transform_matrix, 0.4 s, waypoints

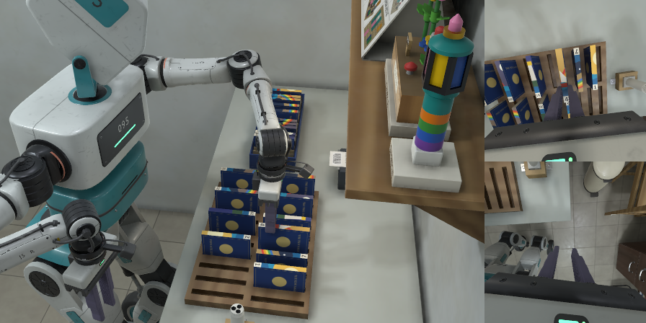R 270 -350 181, 0 0 -100, 0 -100 0, 32. L 514 42 150, 1 0 -100, 20 -98 0, 14. Base. Camera 841 -971 1191, -29 73 -62, 93 36 -1
right matrix: 1.000 -0.001 -0.001 0.270 -0.001 -1.000 0.000 -0.350 -0.001 0.000 -1.000 0.181; gripper: 0.032
left matrix: 0.980 0.200 0.005 0.514 0.200 -0.980 -0.003 0.042 0.004 0.004 -1.000 0.150; gripper: 0.014
base: 0.000 0.000 0.000

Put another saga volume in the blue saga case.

right matrix: 1.000 -0.001 0.000 0.269 -0.001 -1.000 0.000 -0.350 0.000 0.000 -1.000 0.181
left matrix: 0.978 0.208 0.001 0.499 0.208 -0.978 0.001 0.085 0.001 -0.001 -1.000 0.222; gripper: 0.000
